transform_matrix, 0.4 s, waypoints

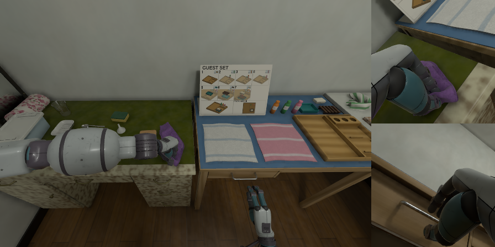R 468 -311 659, 97 1 -23, 23 -1 97, 26, tips 22 34 153, 30 81 155, 6 81 155. L 606 71 753, -1 0 -100, -90 43 1, 1, tips 21 -45 154, 30 -66 155, 6 -67 155. Base. Head 0 46. Camera 214 0 1397, 70 0 -72, 0 -100 0
right matrix: -0.011 0.231 0.973 0.468 1.000 -0.005 0.013 -0.311 0.008 0.973 -0.231 0.659; gripper: 0.026; thumb: 0.022 0.034 0.153; index: 0.030 0.081 0.155; middle: 0.006 0.081 0.155
left matrix: -0.426 -0.905 -0.011 0.606 -0.905 0.426 0.001 0.071 0.004 0.010 -1.000 0.753; gripper: 0.001; thumb: 0.021 -0.045 0.154; index: 0.030 -0.066 0.155; middle: 0.006 -0.067 0.155
base: 0.000 0.000 0.000
head: -0.002 0.800

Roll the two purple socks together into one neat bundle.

right matrix: -0.009 0.237 0.971 0.468 1.000 -0.005 0.010 -0.311 0.007 0.971 -0.237 0.659; thumb: 0.022 0.035 0.153; index: 0.030 0.080 0.154
left matrix: -0.202 -0.962 -0.186 0.637 -0.979 0.198 0.040 0.068 -0.002 0.190 -0.982 0.793; gripper: 0.000; thumb: 0.024 -0.070 0.145; index: 0.029 -0.051 0.149; middle: 0.006 -0.060 0.151
